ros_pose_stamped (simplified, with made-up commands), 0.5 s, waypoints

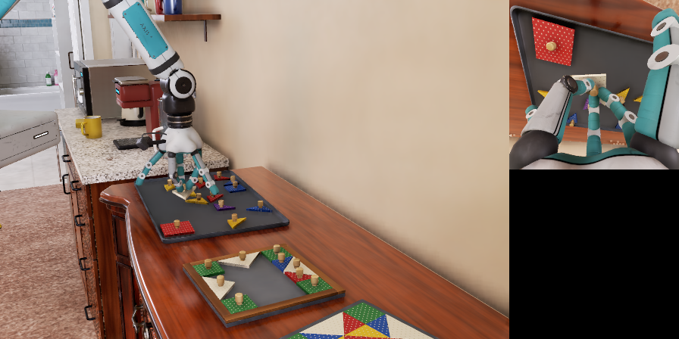R 423 315 86, 0 0 -100, 16 99 0, 10, tips 0 -13 147, 103 -34 136, 7 10 147, -8 11 147, -105 -34 137. Camera 875 -911 499, -21 94 -28, 98 21 -1
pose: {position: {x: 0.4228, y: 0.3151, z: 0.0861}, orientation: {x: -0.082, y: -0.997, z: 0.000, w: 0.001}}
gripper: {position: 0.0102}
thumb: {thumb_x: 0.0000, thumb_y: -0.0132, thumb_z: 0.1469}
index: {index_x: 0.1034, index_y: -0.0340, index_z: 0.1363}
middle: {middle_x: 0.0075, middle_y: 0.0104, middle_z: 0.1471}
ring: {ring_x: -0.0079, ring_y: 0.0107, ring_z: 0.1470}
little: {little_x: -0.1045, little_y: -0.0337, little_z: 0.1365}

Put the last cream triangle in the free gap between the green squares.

pose: {position: {x: 0.5546, y: 0.1555, z: 0.0855}, orientation: {x: -0.291, y: -0.957, z: 0.000, w: 0.000}}
gripper: {position: 0.0000}
thumb: {thumb_x: 0.0000, thumb_y: -0.0086, thumb_z: 0.1447}
index: {index_x: 0.1042, index_y: -0.0342, index_z: 0.1360}
middle: {middle_x: 0.0047, middle_y: 0.0067, middle_z: 0.1449}
ring: {ring_x: -0.0061, ring_y: 0.0085, ring_z: 0.1458}
little: {little_x: -0.1078, little_y: -0.0347, little_z: 0.1336}
